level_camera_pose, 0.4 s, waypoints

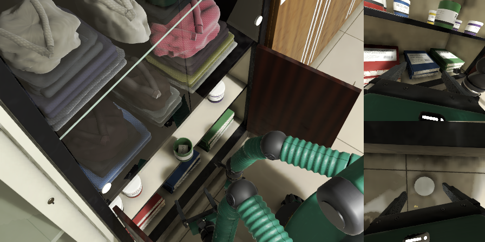R 90 1784 649, 0 100 0, 40 0 92, 110. L -81 1568 537, -37 31 88, 92 0 39, 110. Base. Camera 1858, -7 87 49, 100 8 0
R523946412500600500540500592110 L480892384463531588592500539110 B500500500

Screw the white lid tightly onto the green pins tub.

R523950412 L480896384
